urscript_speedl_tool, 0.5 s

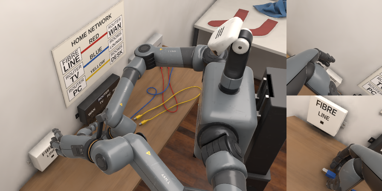R -185 1059 709, -10 98 -18, -87 0 50, 25, tips 17 26 123, 25 68 125, 6 67 124, -13 41 67. L -199 710 561, -12 49 86, 97 -13 21, 96, tips 17 13 122, 29 -106 123, 6 -107 125, -18 -107 121. Base. Camera 1077, 0 71 71, 100 0 0

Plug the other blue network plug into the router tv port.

speedl(in_tool([0.001, -0.001, 0.001, 0.00, 0.00, 0.00]), a=5) # right
rq_move(227) # right
set_thumb([0.000, 0.013, 0.000]) # right
set_index([-0.001, -0.016, 0.000]) # right
set_middle([0.000, -0.010, 0.000]) # right
set_ring([0.000, 0.000, 0.000]) # right
speedl(in_tool([0.000, 0.000, 0.000, 0.00, 0.00, 0.00]), a=5) # left
rq_move(0) # left
set_thumb([0.000, 0.000, 0.000]) # left
set_index([0.000, 0.000, 0.000]) # left
set_middle([0.000, 0.000, 0.000]) # left
set_ring([0.000, 0.000, 0.000]) # left
set_base([0.000, 0.000, 0.000])
